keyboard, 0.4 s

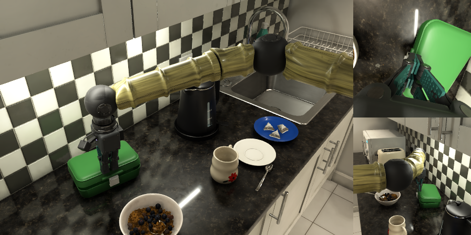R -202 653 695, -4 100 2, -55 -4 83, 0. Camera 751, 0 56 83, 100 0 0

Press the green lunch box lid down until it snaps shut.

> a1 s1 z5
